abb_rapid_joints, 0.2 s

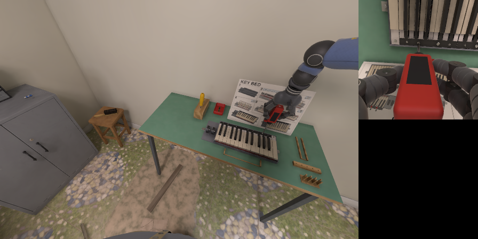R joints 120 50 -128 103 -68 6 63, 796 -419 189, 17 -4 -99, 23 97 0, 36, tips 0 -29 176, 15 29 178, -15 29 178. Torso joints 687. Base. Camera 131 2 704, 71 15 -69, 19 -98 -1
MoveAbsJ [120.2,50.3,-128.1,103.5,-67.8,5.8,63.0], vmax, fine, tool0;
g_MoveTo 35.6;
Set_thumb [0.0,-29.3,176.1];
Set_index [15.2,28.6,177.7];
Set_middle [-15.2,29.0,177.7];
Set_torso [687.1];
Set_base [0.0,0.0,0.0];

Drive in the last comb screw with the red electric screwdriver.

MoveAbsJ [119.5,50.3,-128.2,103.4,-67.4,5.4,63.0], vmax, fine, tool0;
g_MoveTo 21.0;
Set_thumb [0.0,-1.2,165.2];
Set_index [15.2,6.6,170.7];
Set_middle [-15.2,7.0,170.7];
